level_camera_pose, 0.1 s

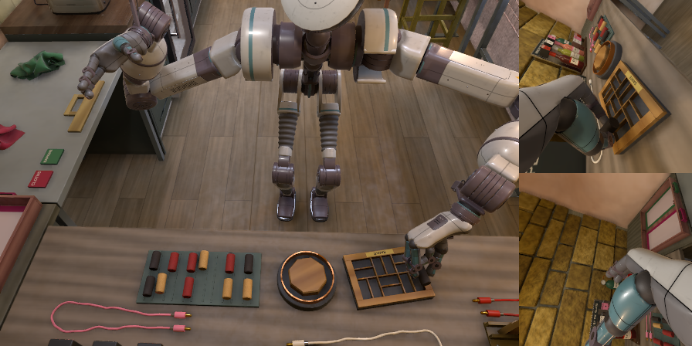R -369 526 724, 28 -15 -95, -89 32 -32, 119, tips 21 -14 152, 30 130 154, 6 130 155. L 371 908 391, 3 88 -48, 99 4 14, 7, tips 21 -39 153, 23 -78 155, 9 -56 79. Base. Camera 981, -3 78 62, 100 4 0
R408631431528485405411532468119t500500500i500500500m500500500 L593727348503588452599504514007t500500500i500500500m500500500 B500500500

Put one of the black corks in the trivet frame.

R408632431 L593727348504588452599503514000t501491498i501508497
